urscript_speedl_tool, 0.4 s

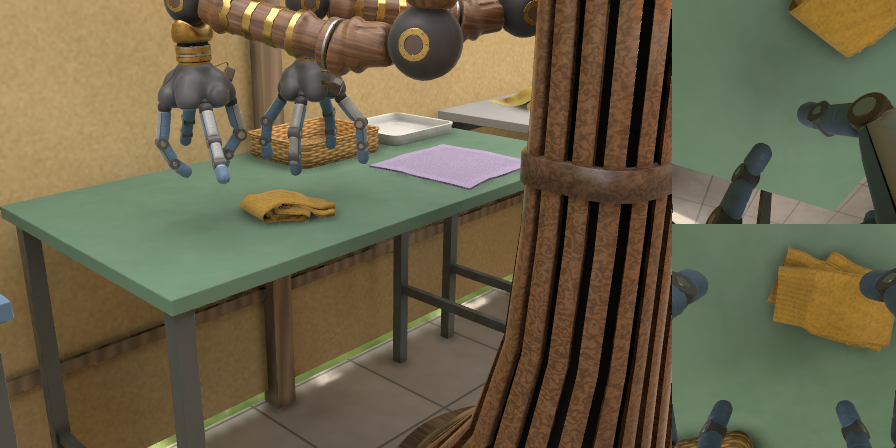R -49 353 1449, 1 100 1, -95 1 32, 175, tips 0 -97 179, 97 0 179, 0 98 179, -97 0 179. L -241 340 1315, 1 100 0, 93 -1 38, 42, tips 0 31 179, 146 0 158, 0 -31 179, -144 0 160. Base. Camera 459, -1 33 95, 100 2 0

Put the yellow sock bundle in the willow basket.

speedl(in_tool([0.172, 0.071, 0.008, 0.00, 0.00, 0.55]), a=5) # right
rq_move(25) # right
set_thumb([0.000, 0.000, 0.000]) # right
set_index([0.000, 0.000, 0.000]) # right
set_middle([0.000, 0.000, 0.000]) # right
set_ring([0.000, 0.000, 0.000]) # right
speedl(in_tool([-0.018, -0.201, -0.004, 0.01, 0.00, -0.18]), a=5) # left
rq_move(200) # left
set_thumb([0.000, 0.000, 0.000]) # left
set_index([0.000, 0.000, 0.000]) # left
set_middle([0.000, 0.000, 0.000]) # left
set_ring([0.000, 0.000, 0.000]) # left
set_base([0.000, 0.000, 0.000])
